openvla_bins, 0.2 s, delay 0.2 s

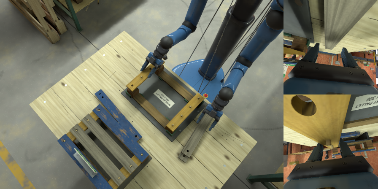R 27 -137 1351, -54 75 39, 71 65 -28, 53. L 376 181 1290, -44 82 36, 82 53 -22, 72. Base. Camera 1328, 0 -39 -92

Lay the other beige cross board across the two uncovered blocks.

128 130 132 128 128 128 117 125 133 132 128 128 128 196 128 128 128
